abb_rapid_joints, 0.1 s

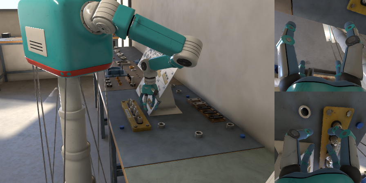R joints 49 52 -85 117 54 -72 -28, 308 -222 95, -1 0 -100, -32 95 0, 48, tips 0 -31 123, 31 0 123, 0 30 123, -31 0 123. L joints 53 59 -68 129 -110 86 19, 323 227 222, -1 0 -100, 50 -87 -1, 126, tips 0 73 123, 73 0 123, 0 -73 123, -73 0 123. Torso joints 668. Base. Camera -523 -1038 597, 64 69 -34, 74 -68 -1
T_ROB_R: MoveAbsJ [48.5,51.9,-84.9,116.9,54.3,-71.6,-28.0], vmax, fine, tool0;
T_ROB_R: g_MoveTo 47.7;
T_ROB_R: Set_thumb [0.0,-30.7,123.3];
T_ROB_R: Set_index [30.9,0.0,123.2];
T_ROB_R: Set_middle [0.0,30.4,123.4];
T_ROB_R: Set_ring [-30.5,0.0,123.5];
T_ROB_L: MoveAbsJ [53.0,59.4,-67.6,128.8,-109.7,86.3,18.5], vmax, fine, tool0;
T_ROB_L: g_MoveTo 126.1;
T_ROB_L: Set_thumb [0.0,72.7,123.1];
T_ROB_L: Set_index [72.8,0.0,123.1];
T_ROB_L: Set_middle [0.0,-72.8,123.1];
T_ROB_L: Set_ring [-72.8,0.0,123.1];
Set_torso [668.4];
Set_base [0.0,0.0,0.0];

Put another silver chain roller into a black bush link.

T_ROB_R: MoveAbsJ [46.1,57.3,-84.9,113.7,55.0,-66.1,-32.9], vmax, fine, tool0;
T_ROB_R: g_MoveTo 47.9;
T_ROB_R: Set_thumb [0.0,-30.6,123.3];
T_ROB_R: Set_index [31.0,0.0,123.1];
T_ROB_R: Set_middle [0.0,30.0,123.3];
T_ROB_R: Set_ring [-30.6,0.0,123.4];
